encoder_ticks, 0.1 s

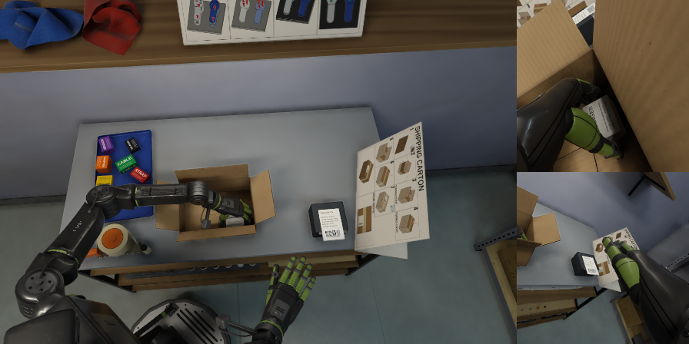R joints 77 71 -53 137 61 -77 53, 438 -222 298, 29 5 -95, 93 20 30, 30, tips 55 104 74, 27 144 97, 4 154 102, -18 145 97, -40 122 85. L joints 62 33 -72 81 75 -51 2, 552 72 31, -12 -13 -99, -73 68 0, 90, tips 15 6 125, 21 -100 126, 4 -100 125, -13 -100 122, -27 -98 106. Torso joints 459. Base. Camera 314 -238 1237, 34 28 -90, 66 -75 1
2919,2850,1444,3606,2743,1177,2650,30,55,104,74,27,144,97,4,154,102,-18,145,97,-40,122,85,2748,2419,1229,2971,2900,1473,2071,90,15,6,125,21,-100,126,4,-100,125,-13,-100,122,-27,-98,106,459,0,0,2048

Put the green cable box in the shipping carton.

2919,2851,1444,3606,2743,1177,2650,30,55,104,74,27,143,96,4,154,101,-17,145,98,-40,123,84,2775,2428,1241,2997,2908,1438,2091,90,15,6,124,21,-99,125,4,-99,125,-12,-99,122,-28,-100,105,459,0,0,2048
